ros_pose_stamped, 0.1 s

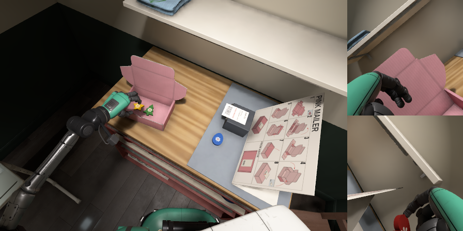R 377 -462 1159, 41 -13 -90, 91 6 41, 35, tips 15 11 124, 15 78 125, 6 45 63, -10 43 56, -22 42 51. L 553 265 1043, 44 -31 -85, -69 49 -53, 36, tips 15 -21 124, 24 -72 125, 6 -73 125, -10 -40 66, -21 -39 60. Base. Camera 177 134 1640, 50 -4 -87, 2 -100 6
right_pose: {position: {x: 0.3772, y: -0.4622, z: 1.1586}, orientation: {x: 0.680, y: 0.699, z: 0.099, w: 0.197}}
right_gripper: {position: 0.0351}
right_thumb: {thumb_x: 0.0152, thumb_y: 0.0114, thumb_z: 0.1245}
right_index: {index_x: 0.0151, index_y: 0.0784, index_z: 0.1254}
right_middle: {middle_x: 0.0062, middle_y: 0.0446, middle_z: 0.0631}
right_ring: {ring_x: -0.0099, ring_y: 0.0431, ring_z: 0.0558}
right_little: {little_x: -0.0219, little_y: 0.0416, little_z: 0.0507}
left_pose: {position: {x: 0.5525, y: 0.2652, z: 1.0429}, orientation: {x: -0.441, y: 0.854, z: -0.245, w: 0.128}}
left_gripper: {position: 0.0364}
left_thumb: {thumb_x: 0.0150, thumb_y: -0.0210, thumb_z: 0.1242}
left_index: {index_x: 0.0236, index_y: -0.0724, index_z: 0.1255}
left_middle: {middle_x: 0.0065, middle_y: -0.0725, middle_z: 0.1253}
left_ring: {ring_x: -0.0098, ring_y: -0.0399, ring_z: 0.0662}
left_little: {little_x: -0.0210, little_y: -0.0387, little_z: 0.0599}
base: {forward: 0.0000, left: 0.0000, turn_left: 0.000}

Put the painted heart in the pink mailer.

right_pose: {position: {x: 0.3845, y: -0.4295, z: 1.1895}, orientation: {x: 0.705, y: 0.674, z: 0.100, w: 0.198}}
right_gripper: {position: 0.0200}
right_thumb: {thumb_x: 0.0161, thumb_y: 0.0254, thumb_z: 0.1233}
right_index: {index_x: 0.0165, index_y: 0.0652, index_z: 0.1243}
right_middle: {middle_x: 0.0062, middle_y: 0.0442, middle_z: 0.0637}
right_ring: {ring_x: -0.0102, ring_y: 0.0425, ring_z: 0.0560}
right_little: {little_x: -0.0216, little_y: 0.0415, little_z: 0.0506}
left_pose: {position: {x: 0.5526, y: 0.2651, z: 1.0425}, orientation: {x: -0.441, y: 0.854, z: -0.245, w: 0.128}}
left_gripper: {position: 0.0366}
left_thumb: {thumb_x: 0.0152, thumb_y: -0.0205, thumb_z: 0.1241}
left_index: {index_x: 0.0237, index_y: -0.0717, index_z: 0.1258}
left_ring: {ring_x: -0.0099, ring_y: -0.0406, ring_z: 0.0655}
left_little: {little_x: -0.0208, little_y: -0.0386, little_z: 0.0600}
